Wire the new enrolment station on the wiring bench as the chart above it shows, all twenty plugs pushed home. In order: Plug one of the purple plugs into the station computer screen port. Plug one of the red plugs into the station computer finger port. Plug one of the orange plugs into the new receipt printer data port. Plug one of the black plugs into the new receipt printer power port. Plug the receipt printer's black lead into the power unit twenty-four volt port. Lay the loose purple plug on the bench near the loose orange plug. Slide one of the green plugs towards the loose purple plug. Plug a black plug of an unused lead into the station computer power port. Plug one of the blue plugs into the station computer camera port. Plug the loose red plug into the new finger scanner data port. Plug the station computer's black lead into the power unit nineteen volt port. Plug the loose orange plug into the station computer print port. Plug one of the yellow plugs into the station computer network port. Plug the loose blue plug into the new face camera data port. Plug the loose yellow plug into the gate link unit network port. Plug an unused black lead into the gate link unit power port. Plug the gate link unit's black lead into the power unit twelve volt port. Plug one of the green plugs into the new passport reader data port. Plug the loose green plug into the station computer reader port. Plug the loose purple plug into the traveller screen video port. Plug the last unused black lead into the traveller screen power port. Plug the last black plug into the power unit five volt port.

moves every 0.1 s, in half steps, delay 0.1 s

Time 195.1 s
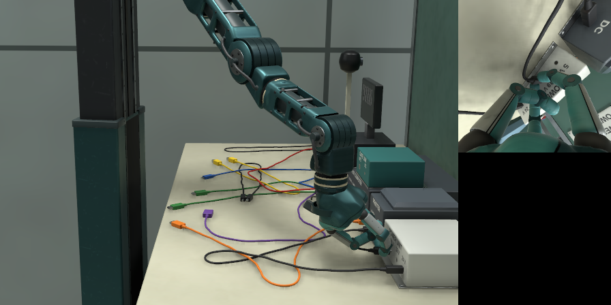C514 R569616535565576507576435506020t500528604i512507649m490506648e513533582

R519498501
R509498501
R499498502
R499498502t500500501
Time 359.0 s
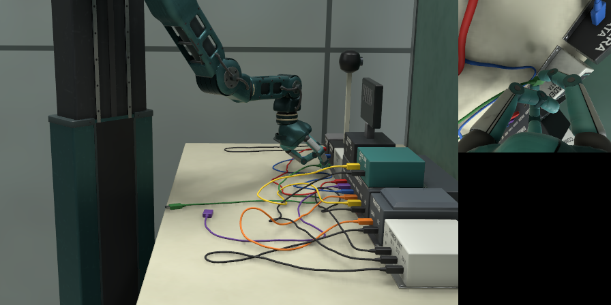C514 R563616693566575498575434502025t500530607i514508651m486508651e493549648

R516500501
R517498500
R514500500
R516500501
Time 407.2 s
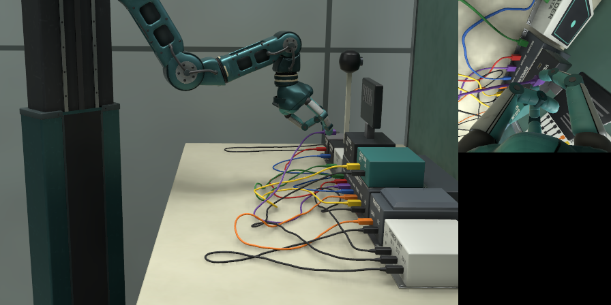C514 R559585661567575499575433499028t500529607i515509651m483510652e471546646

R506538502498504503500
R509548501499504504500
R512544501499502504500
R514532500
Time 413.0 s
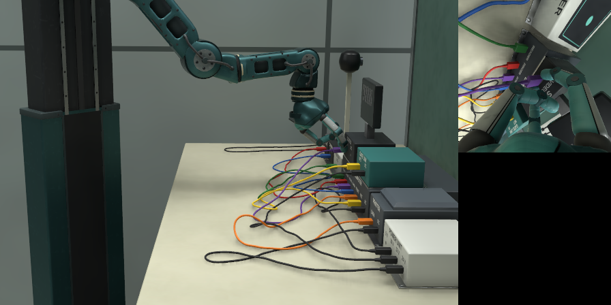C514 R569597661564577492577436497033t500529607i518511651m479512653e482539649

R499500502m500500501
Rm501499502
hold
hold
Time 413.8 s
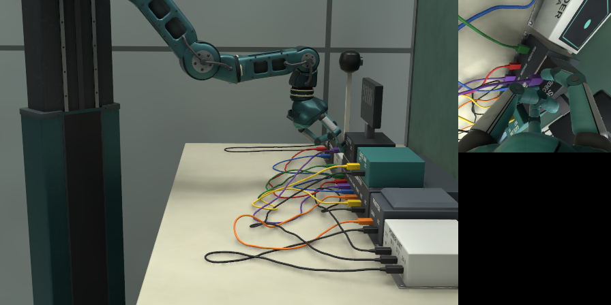C514 R567596661562579498579438497032t500529607i519511651m481511654e481539648

R469504496m500500499
R474506499m498501500
R484504502m497502500
hold
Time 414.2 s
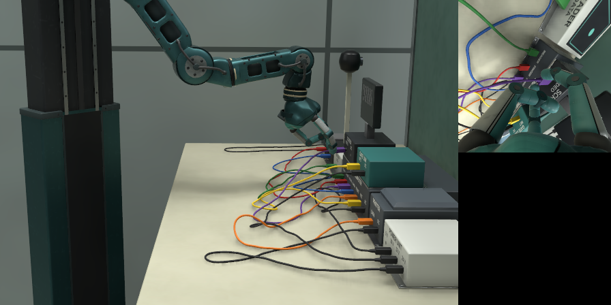C514 R561597660559581500581441500032t500529607i519511651m481511653e477542646

Ri500500501
Rm499501499
hold
hold
Ri493496501m507496501
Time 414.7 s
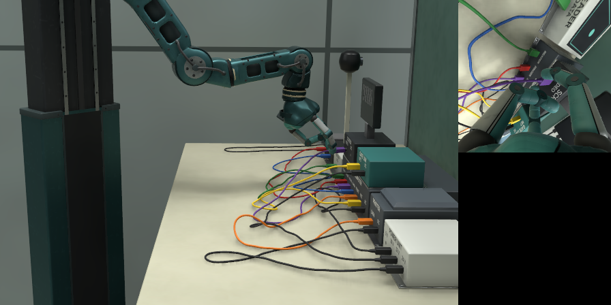C514 R561597660559581500581441500034t500529607i519511652m479512653e477543646

hold
Ri493496501m507496501
Ri494496500m508495499
hold
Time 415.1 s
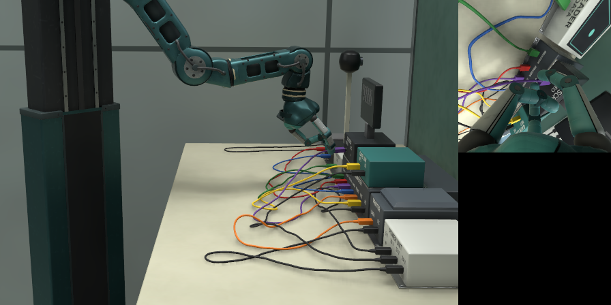C514 R561597660559581500581441500024t500529607i512507653m485508654e477543646

Ri497498499
hold
Rm504498498
Ri499499499m506497498
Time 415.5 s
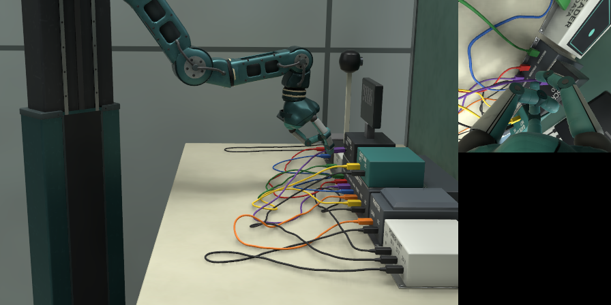C514 R561597660559581500581441500018t500529607i509505653m489506653e477543646

Rt500500498m507496497
Rt500500497i497499498m508496496
Rm508496495
Ri496498497
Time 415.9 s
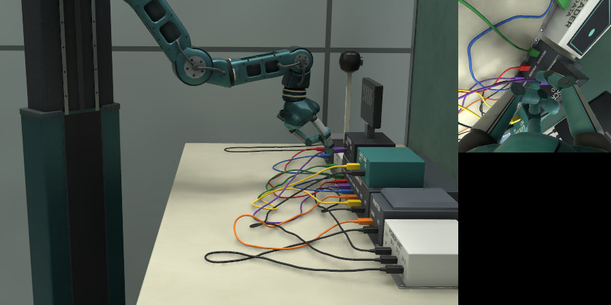C514 R561597660559581500581441500017t500529605i510506653m491505653e477542646

R502500501i495497497m507496495
R506498502
R512496501
R516496501
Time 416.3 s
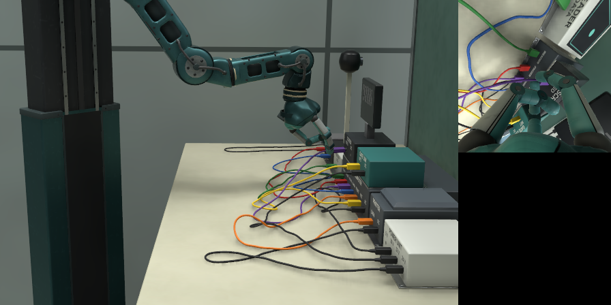C514 R561597660559581500581441500017t500529604i509505652m492505652e477542646

R522496500t500500502i499499501m499501501
R526496501i499499502m498501502
R529494500t500500499i498499502m498501503
R530494499
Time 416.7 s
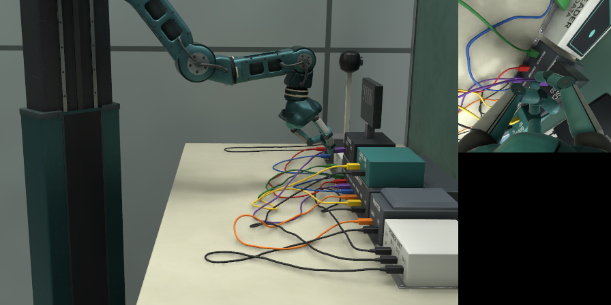C514 R562597660558581500581442500017t500529606i509505653m490506653e479541647

R524496500i499500501
R523496499i500500499
R514498500
R506498499
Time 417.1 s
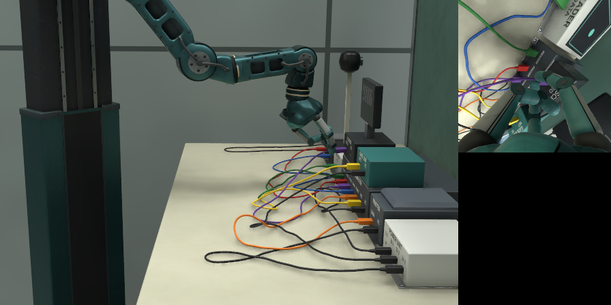C514 R563597660558582500582442500017t500529603i509505653m491505653e480540647

R503500499
Rt500500502m500500498
Rt500500503i498499498
Rm499500498
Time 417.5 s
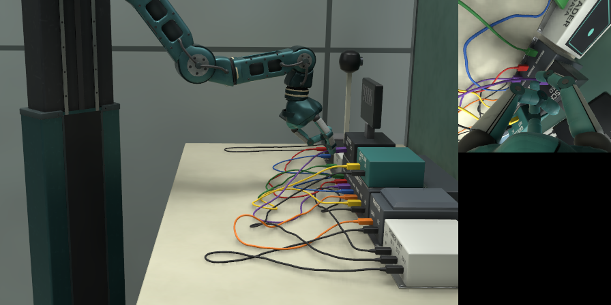C514 R562597660559581500581441500018t500529605i510506653m490506653e478541646

Rt500500498i497498497m501499497
Rm502499498
Ri507504499m493504499
hold
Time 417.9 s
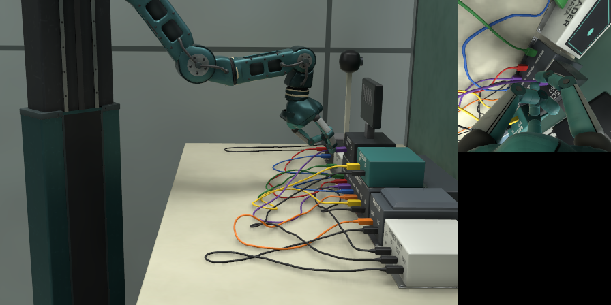C514 R563597660559581500581441500018t500529603i509505651m490506651e479541647

Rt500500501i507504499m493504499
Ri508505500m491505501
Rt500500502i510506502m489507503
Rt500500502i513508504m492505504
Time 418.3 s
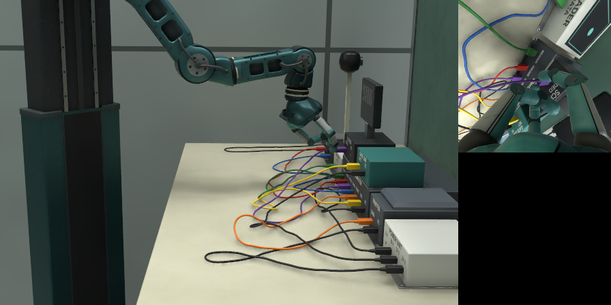C514 R563597660559581500581441500029t500529604i515509649m482511650e478541647

Rt500500502i512507505m501500502
Ri505503504m506497500
Ri496498501
Ri492495499
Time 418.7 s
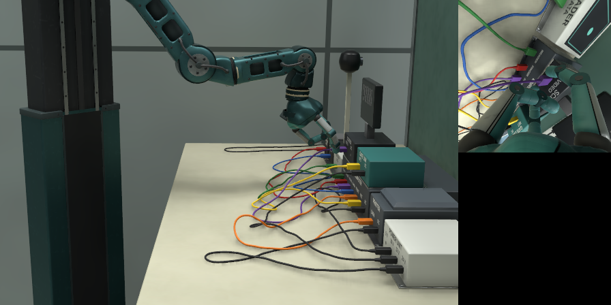C514 R563597660559581500581441500038t500529606i526515654m480512653e479541647

Ri493496499m502499500
Ri495497499
hold
R498498499
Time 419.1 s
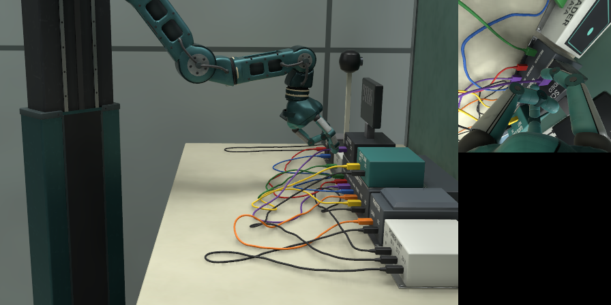C514 R563597660559581500581441500031t500529606i518510653m482510653e479541647

R496484499m502499499
R488470499
R465470498499508497500m501500500
R437480496498518492500
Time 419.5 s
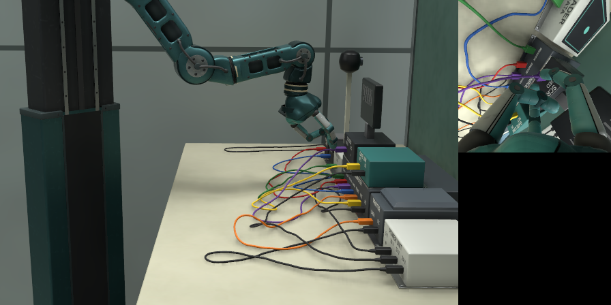C514 R561593660559581500581441499029t500529606i517510653m483510652e478542646

R408494493498528489500
R390504491499534487500
R386510490498534492500
R394514488501532496500
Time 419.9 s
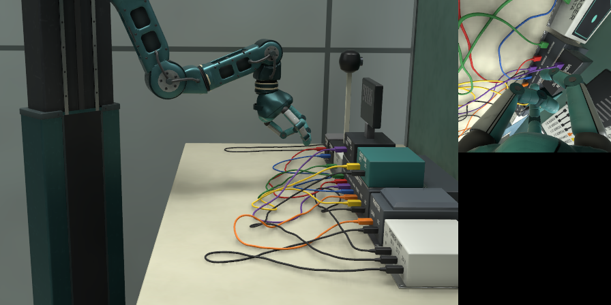C514 R543592658564576487574435484029t500529606i517510653m483510653e461551645

R411514488500528500500
R426514488501524503500
R442512489501518503500
R457510492501512503500
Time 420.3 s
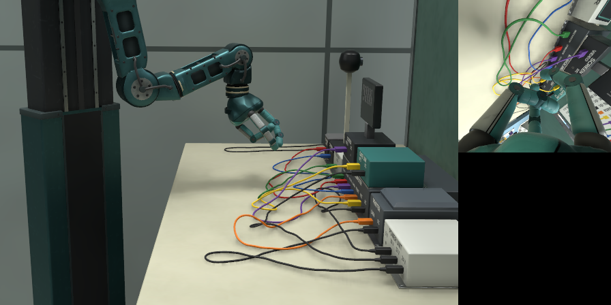C514 R525594656560576475570435471029t500529606i517510653m483510653e444555642

R476506496
R491502499
hold
hold
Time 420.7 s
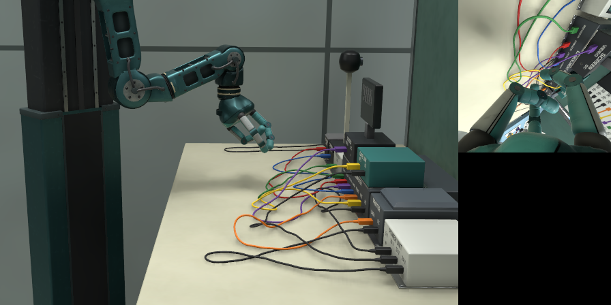C514 R520595655559576473569435468029t500529606i517510653m483510653e440556640

hold
R500500500500502500500
B497500503
B489500513
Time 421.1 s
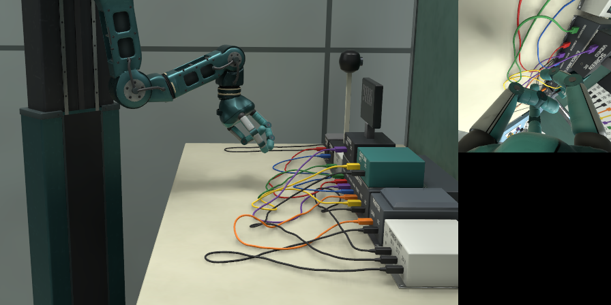C514 R520595655558576473569436468029t500529606i517510653m483510653e440556640

B476499528
B463499543
B451498555
R492498509 B442497565
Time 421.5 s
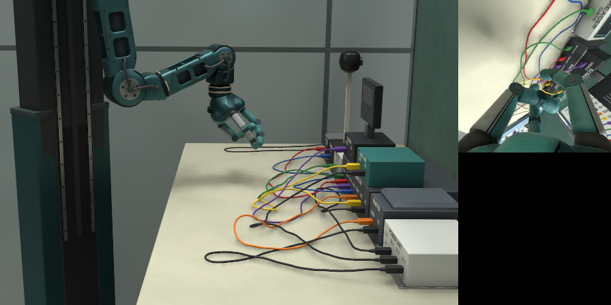C514 R512596670560577478572436473029t500529606i517510653m483510653e434556647

R494498505500498500500 B436496573
B433495576
B432495577
B435495573
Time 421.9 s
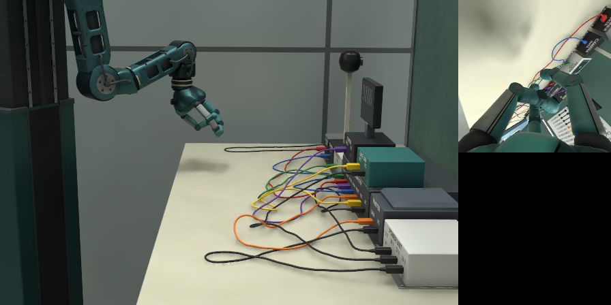C514 R485595707563577491576436490029t500529606i517510653m483510653e415556667

B440496567
B447497558
B457498547
B469499535
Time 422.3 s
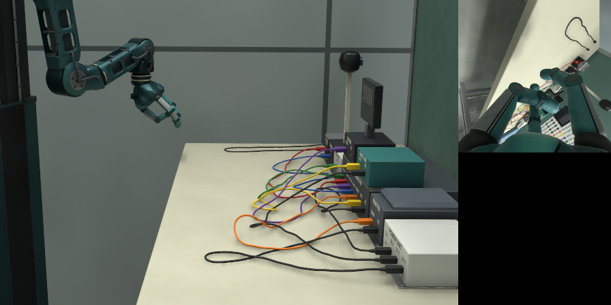C514 R455595734564577503576436504029t500529606i517510653m483510653e393556682

B482499520
R508502496 B495499509
R508502496 B506499509
B515500519
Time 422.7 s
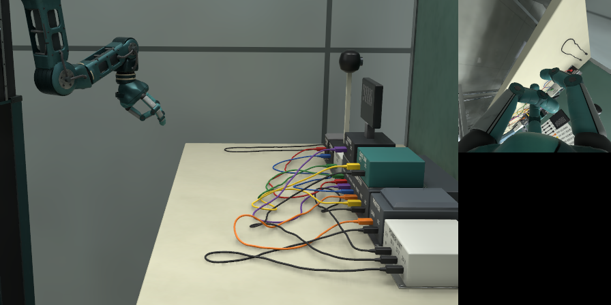C514 R446595740564576507576436508029t500529606i517510653m483510653e384556687

B522500533
R502500501 B530501544
B537501554
B543502563
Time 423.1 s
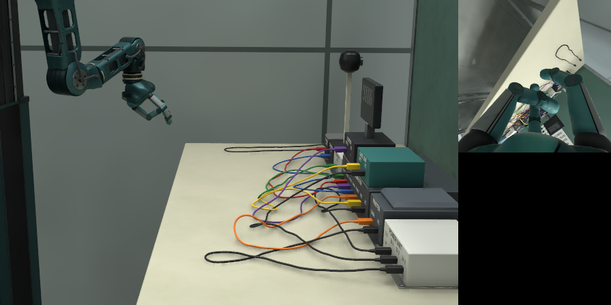C514 R450595746563577513575436515029t500529606i517510653m483510653e392556686

B548503570
R503502502 B553504577
B556504581
B559505584
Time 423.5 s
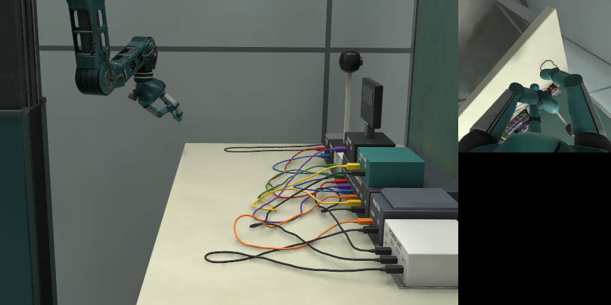C514 R457595759559577525571436529029t500529606i517510653m483510653e410556689

R499500502 B561505586
B561505586
B560505585
B559505583
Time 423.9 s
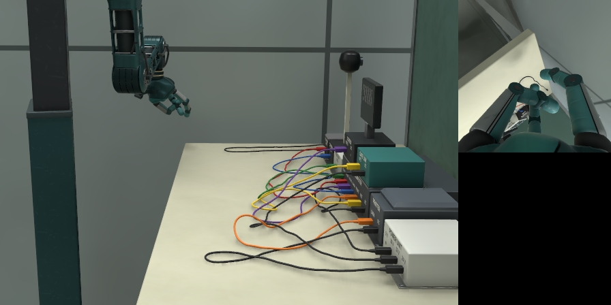C514 R460595776552577538562436545029t500529606i517510653m483510653e432556697

B556505577
B552504571
B547504564
B541503556
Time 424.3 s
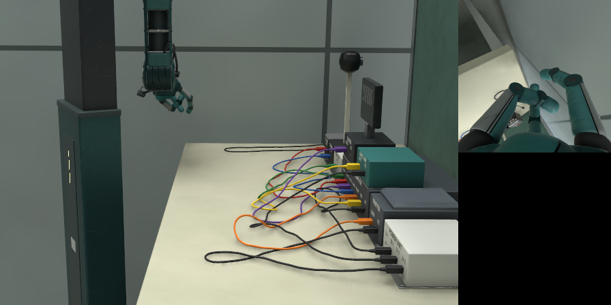C514 R460595793542577548551436558029t500529606i517510653m483510653e450556710

R498500499 B535502547
B528502536
B520501527
B512501516
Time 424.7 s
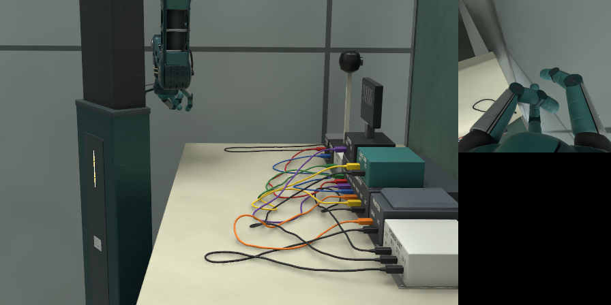C514 R458595803535577553542436564029t500529606i517510653m483510653e460556720

R499498497
hold
hold
hold
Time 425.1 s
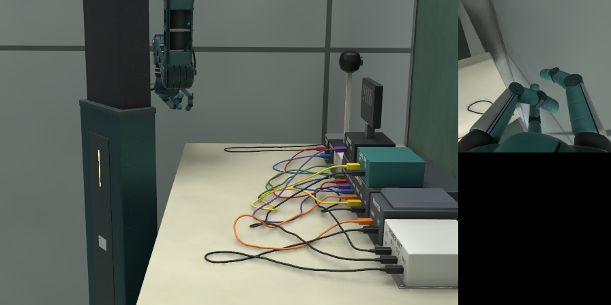C514 R458595804535577554541436565029t500529606i517510653m483510653e462556722

R502500501500502500500
hold
hold
hold
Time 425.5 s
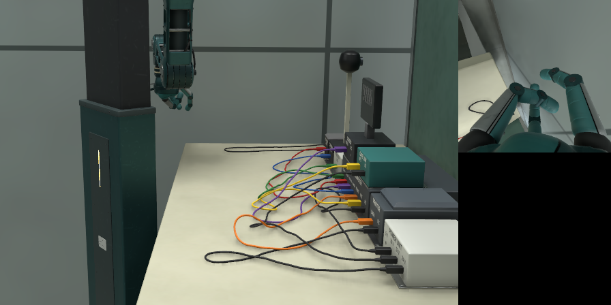C514 R458595804535577554542436564029t500529606i517510653m483510653e461556722

R521500497500506500500
R545502494500512500500
R575504493500520500500
R593506491500526500500
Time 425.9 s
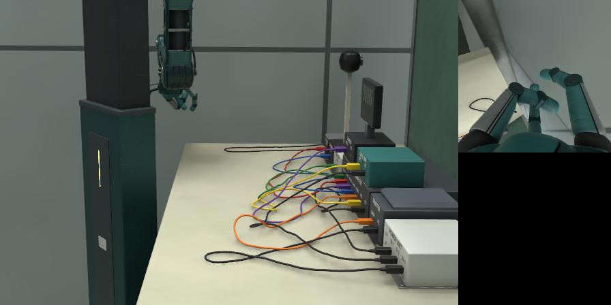C514 R464596803538577552545436562029t500529606i517510653m483510653e462556721

R610508488500532500500
R618510483500534500500
R621510478501534498500
R621510476501534498500
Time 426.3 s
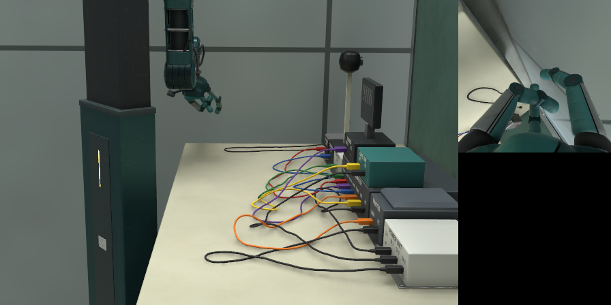C514 R487597800547577542558436551029t500529606i517510653m483510653e464556720

R620512473499534497500
R621514471499534497500
R617516466498534499500
R615516460500534500500
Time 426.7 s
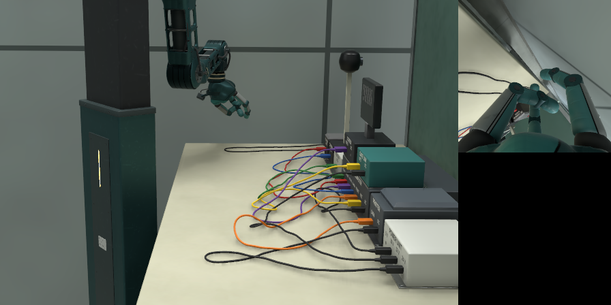C514 R512600794557577530568436536029t500529606i517510653m483510653e467556722

R614518457501532498500
R614520454501530498500
R616518458499526497500
R617518463498522499500
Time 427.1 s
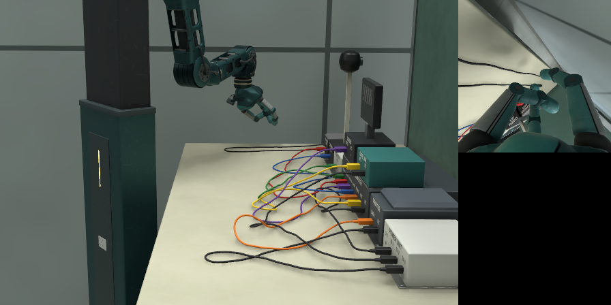C514 R535604785562577517574436520029t500529606i517510653m483510653e472555725

R620518470498516499500
R619518475500512500500
R610516481500508500500
R599512483500506500500
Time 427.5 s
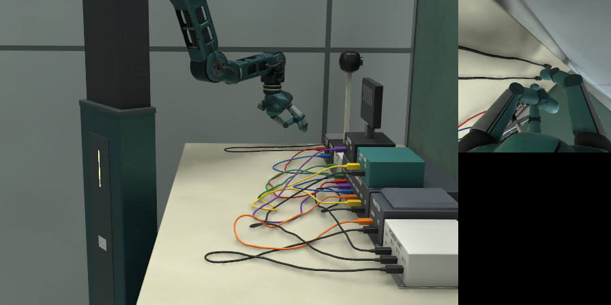C514 R560608778563577510576436512029t500529606i517510653m483510653e484552731

R583510489
R569508491501504498500
R551506496
R536504498
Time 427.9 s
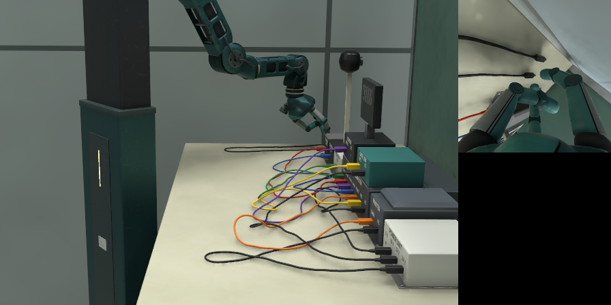C514 R576610776564577508576436509029t500529606i517510653m483510653e497546736

R518502498
hold
hold
hold
R503512488500498500500
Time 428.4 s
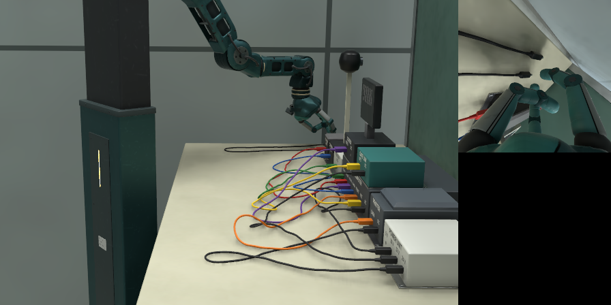C514 R580610776564576508576436509029t500529606i517510653m483510653e502543737

R508526474
R510538468500498500500
R507540471
R505534482
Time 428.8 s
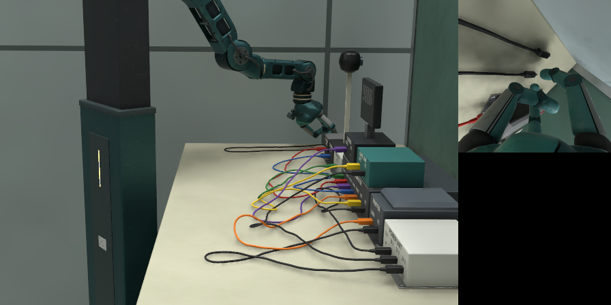C514 R581615772564576509576435510029t500529606i517510653m483510653e502543736

R502524494
hold
R499504502
hold
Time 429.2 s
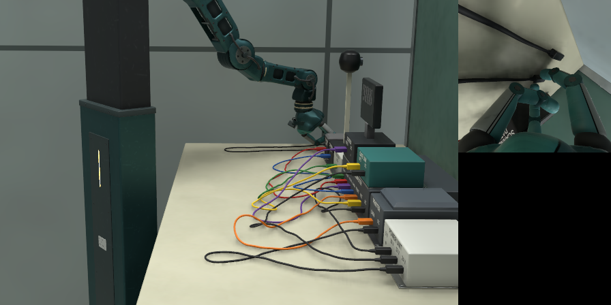C514 R582620769564576509576435510029t500529606i517510653m483510653e504543735

hold
hold
hold
hold
R502500501
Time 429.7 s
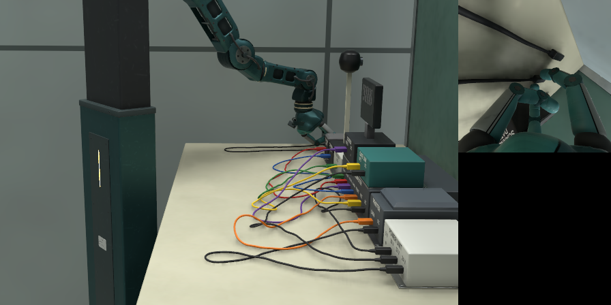C514 R582620770564576509576435510029t500529606i517510653m483510653e504543735

hold
hold
hold
hold
Ri488493495m513492494
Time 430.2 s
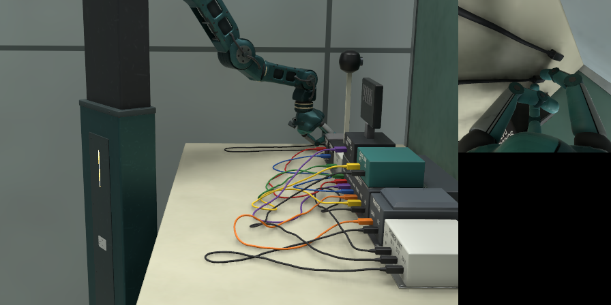C514 R582620770564576509576435510029t500529606i517510653m483510653e504542736

Ri485491492m515491492
Ri485491491m515491491
Ri485491490m515492490
hold
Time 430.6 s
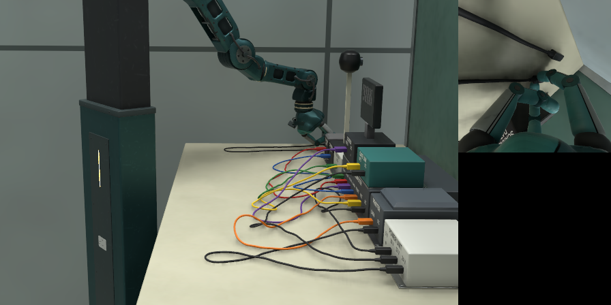C514 R582620770564576509576435510021t500529606i512507650m489506650e504542736

hold
Rt500500498
Rt500500497
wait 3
R497486501
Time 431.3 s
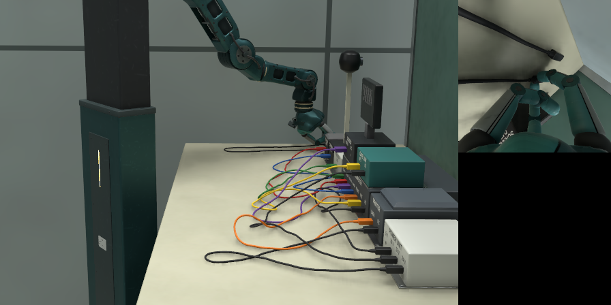C514 R582620770564576509576435510021t500529603i512507650m489506650e504542736

R489470502
R465462505
R438460506498502499500
R408456500498506499500
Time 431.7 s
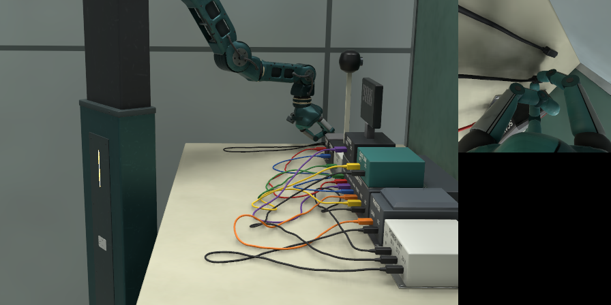C514 R579615770564576509576436510021t500529603i512507650m489506650e500545734

R393452487499510497500
R399454453501514498500
R421460417501516498500
R450468389499516497500
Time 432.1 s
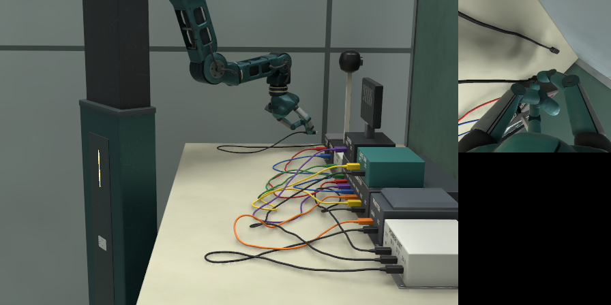C514 R559606767565576505576435506021t500529603i512507650m489506650e482553726

R475474377499514497500
R491480371501510496500
R500484369499508494500
R502486369499506494500
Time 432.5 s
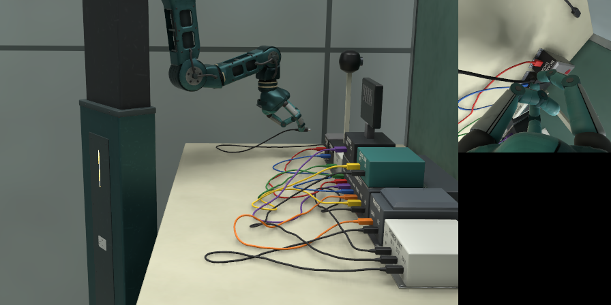C514 R553600743567575500575433498021t500529603i512507650m489506650e468556715

R504486370498506496500
R502486369498504496500
R505482368498502496500
R505478368498498496500
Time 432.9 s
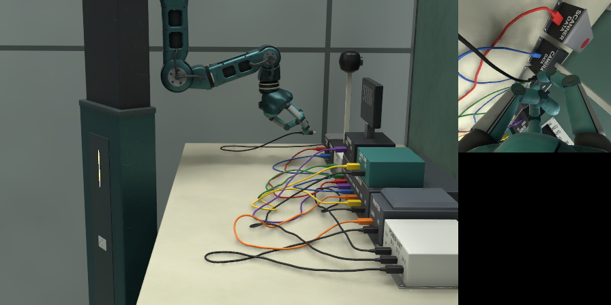C514 R553597716569573498572431496020t500529604i512507650m489506650e462556713

R505474368498496496500
R507474369497496498500
R508474367498496499500
R511476367499496502500
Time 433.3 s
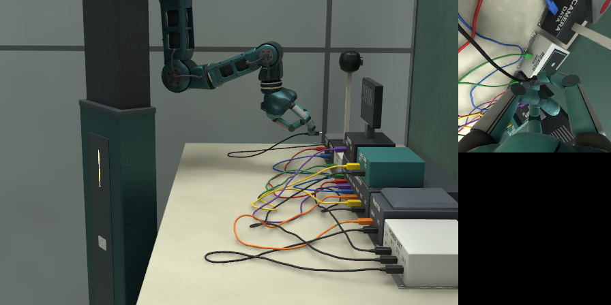C514 R554592690571571500571429498021t500529603i512507650m489506650e466556712

R514478369498496503500
R516480378497498505500
R515484389498498506500
R514486408498500506500
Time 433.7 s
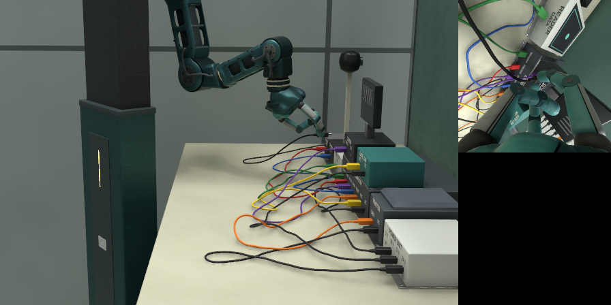C514 R557588664570572502572430501020t500529603i512507650m489506650e479554701

R513488424498500506500
R511492445499500504500
R508496460
R505498479499500502500
